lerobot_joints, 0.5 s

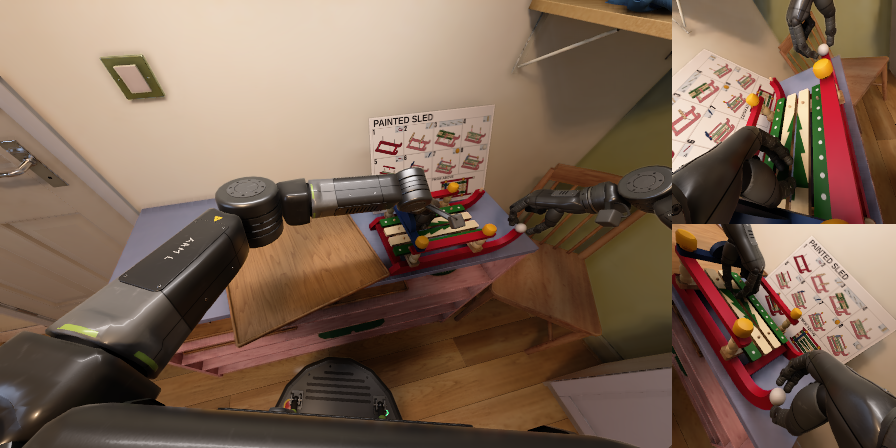R joints 64 74 -66 74 111 -59 -50, 493 -483 106, 0 0 -100, 77 64 0, 26, tips 15 26 125, 24 67 125, 6 66 125, -10 43 56, -22 42 51. L joints 79 -8 -91 67 55 -56 39, 496 -211 79, -1 1 -100, -73 69 1, 15, tips 15 -32 124, 24 -62 126, 6 -62 125, -10 -40 66, -21 -39 60. Torso joints 295. Base. Head 3 49. Camera 87 0 581, 63 4 -77, 5 -100 0
{"right_j1.pos": 64.4, "right_j2.pos": 73.5, "right_j3.pos": -66.1, "right_j4.pos": 73.6, "right_j5.pos": 110.9, "right_j6.pos": -58.7, "right_j7.pos": -50.0, "right_grip.pos": 27, "right_thumb_x.pos": 14.6, "right_thumb_y.pos": 25.6, "right_thumb_z.pos": 124.6, "right_index_x.pos": 23.7, "right_index_y.pos": 67.4, "right_index_z.pos": 124.6, "right_middle_x.pos": 5.8, "right_middle_y.pos": 65.6, "right_middle_z.pos": 125.4, "right_ring_x.pos": -10.0, "right_ring_y.pos": 43.1, "right_ring_z.pos": 55.7, "right_little_x.pos": -21.8, "right_little_y.pos": 42.0, "right_little_z.pos": 50.8, "left_j1.pos": 79.1, "left_j2.pos": -7.8, "left_j3.pos": -90.8, "left_j4.pos": 66.7, "left_j5.pos": 55.4, "left_j6.pos": -55.6, "left_j7.pos": 39.5, "left_grip.pos": 15, "left_thumb_x.pos": 14.9, "left_thumb_y.pos": -32.3, "left_thumb_z.pos": 124.0, "left_index_x.pos": 23.9, "left_index_y.pos": -62.1, "left_index_z.pos": 125.6, "left_middle_x.pos": 6.4, "left_middle_y.pos": -62.1, "left_middle_z.pos": 125.0, "left_ring_x.pos": -9.6, "left_ring_y.pos": -40.2, "left_ring_z.pos": 65.8, "left_little_x.pos": -21.2, "left_little_y.pos": -39.2, "left_little_z.pos": 59.6, "t1.pos": 295.4, "forward.pos": 0.0, "left.pos": 0.0, "turn_left.pos": 0.0, "pan.pos": 3.0, "tilt.pos": 48.6}

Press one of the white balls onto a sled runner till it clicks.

{"right_j1.pos": 64.6, "right_j2.pos": 73.5, "right_j3.pos": -66.0, "right_j4.pos": 73.6, "right_j5.pos": 110.8, "right_j6.pos": -58.9, "right_j7.pos": -49.8, "right_grip.pos": 31, "right_thumb_x.pos": 14.7, "right_thumb_y.pos": 24.0, "right_thumb_z.pos": 124.6, "right_index_x.pos": 23.5, "right_index_y.pos": 68.5, "right_index_z.pos": 125.6, "right_middle_x.pos": 5.8, "right_middle_y.pos": 69.6, "right_middle_z.pos": 125.4, "right_ring_x.pos": -9.9, "right_ring_y.pos": 40.7, "right_ring_z.pos": 63.1, "right_little_x.pos": -22.0, "right_little_y.pos": 40.1, "right_little_z.pos": 56.4, "left_j1.pos": 77.5, "left_j2.pos": -7.0, "left_j3.pos": -91.9, "left_j4.pos": 67.4, "left_j5.pos": 53.6, "left_j6.pos": -54.1, "left_j7.pos": 40.7, "left_grip.pos": 32, "left_thumb_x.pos": 21.9, "left_thumb_y.pos": -18.3, "left_thumb_z.pos": 125.9, "left_index_x.pos": 23.8, "left_index_y.pos": -62.7, "left_index_z.pos": 125.6, "left_middle_x.pos": 6.6, "left_middle_y.pos": -67.4, "left_middle_z.pos": 127.0, "left_ring_x.pos": -10.0, "left_ring_y.pos": -40.4, "left_ring_z.pos": 65.2, "left_little_x.pos": -20.9, "left_little_y.pos": -39.0, "left_little_z.pos": 59.1, "t1.pos": 294.8, "forward.pos": -0.1, "left.pos": 0.1, "turn_left.pos": 0.0, "pan.pos": 3.0, "tilt.pos": 48.6}
